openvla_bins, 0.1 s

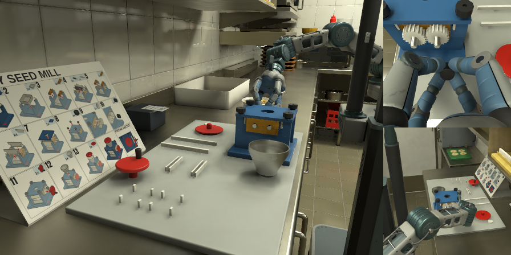R 244 -65 1028, -33 81 -49, -47 31 83, 14, tips 0 -16 156, 16 0 156, 0 17 156, -16 0 156. Base. Camera 1199, 1 -95 -30

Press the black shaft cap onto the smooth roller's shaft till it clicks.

130 129 126 109 126 136 0 128 128 128 128 128 128 128 128 128 128 128 128 128 128 128
